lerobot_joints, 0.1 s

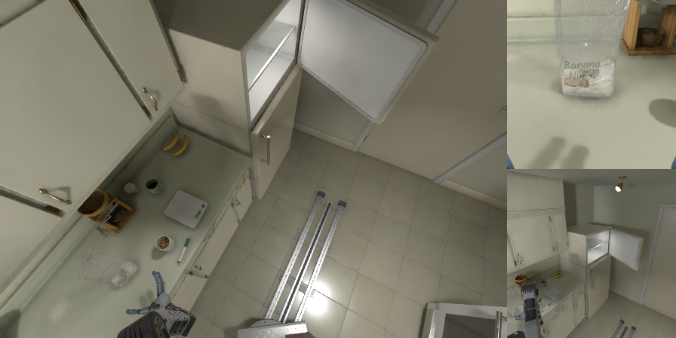R joints 65 56 130 150 89 -93, 536 -480 1054, 82 -57 -10, -57 -82 1, 126, tips 18 -88 138, 18 88 138, -18 88 138, -18 -88 138. Torso joints 574. Base. Camera -27 -420 2251, -1 -47 -88, -99 11 -4
{"j1.pos": 64.5, "j2.pos": 56.0, "j3.pos": 130.0, "j4.pos": 150.4, "j5.pos": 89.3, "j6.pos": -93.4, "grip.pos": 100, "thumb_x.pos": 18.5, "thumb_y.pos": -87.6, "thumb_z.pos": 138.0, "index_x.pos": 18.4, "index_y.pos": 87.7, "index_z.pos": 137.8, "middle_x.pos": -18.4, "middle_y.pos": 87.5, "middle_z.pos": 138.0, "ring_x.pos": -18.4, "ring_y.pos": -87.9, "ring_z.pos": 138.0, "t1.pos": 574.0, "forward.pos": 0.0, "left.pos": 0.0, "turn_left.pos": 0.0}

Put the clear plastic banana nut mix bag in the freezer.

{"j1.pos": 62.9, "j2.pos": 57.5, "j3.pos": 126.8, "j4.pos": 151.9, "j5.pos": 88.3, "j6.pos": -92.1, "grip.pos": 100, "thumb_x.pos": 18.4, "thumb_y.pos": -86.6, "thumb_z.pos": 139.0, "index_x.pos": 18.4, "index_y.pos": 86.6, "index_z.pos": 138.8, "middle_x.pos": -18.4, "middle_y.pos": 86.5, "middle_z.pos": 139.0, "ring_x.pos": -18.4, "ring_y.pos": -85.9, "ring_z.pos": 139.0, "t1.pos": 573.9, "forward.pos": 0.0, "left.pos": 0.0, "turn_left.pos": 0.0}
